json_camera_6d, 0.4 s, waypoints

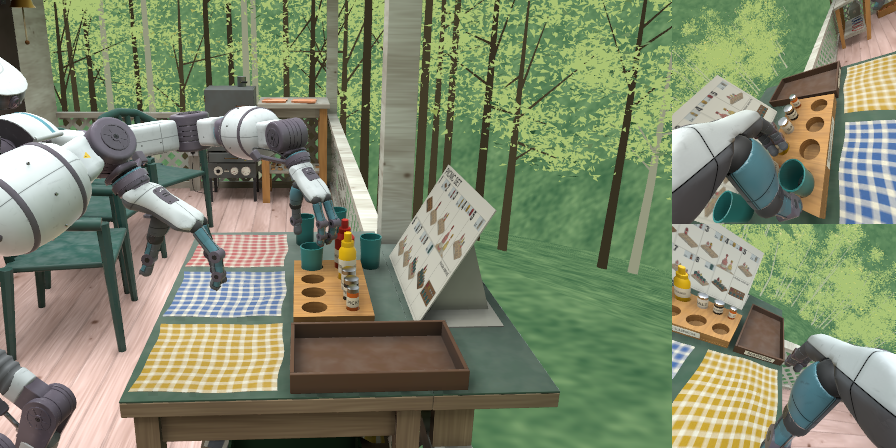R -276 86 1125, -1 95 31, 97 9 -24, 119, tips 21 -14 152, 30 130 154, 6 130 155. L -62 22 1542, -1 95 32, -69 -24 68, 77, tips 22 -9 153, 34 -107 155, 9 -107 155. Base. Camera 633, 1 -95 -31
{"right": {"position": [-0.276, 0.086, 1.125], "rotation": [0.259, -0.298, 0.919, 0.966, 0.091, -0.243], "gripper": 0.119, "thumb": [0.021, -0.014, 0.152], "index": [0.030, 0.130, 0.154], "middle": [0.006, 0.130, 0.155]}, "left": {"position": [-0.062, 0.022, 1.542], "rotation": [-0.725, 0.213, -0.655, -0.689, -0.243, 0.683], "gripper": 0.077, "thumb": [0.022, -0.009, 0.153], "index": [0.034, -0.107, 0.155], "middle": [0.009, -0.107, 0.155]}, "base": [0.000, 0.000, 0.000]}

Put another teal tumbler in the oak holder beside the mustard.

{"right": {"position": [-0.276, 0.086, 1.125], "rotation": [0.259, -0.298, 0.919, 0.966, 0.091, -0.243], "gripper": 0.119, "thumb": [0.021, -0.014, 0.152], "index": [0.030, 0.130, 0.154], "middle": [0.006, 0.130, 0.155]}, "left": {"position": [-0.031, -0.050, 1.577], "rotation": [-0.690, 0.221, -0.689, -0.723, -0.236, 0.649], "gripper": 0.077, "thumb": [0.022, -0.009, 0.153], "index": [0.034, -0.107, 0.154], "middle": [0.009, -0.107, 0.155]}, "base": [0.000, 0.000, 0.000]}
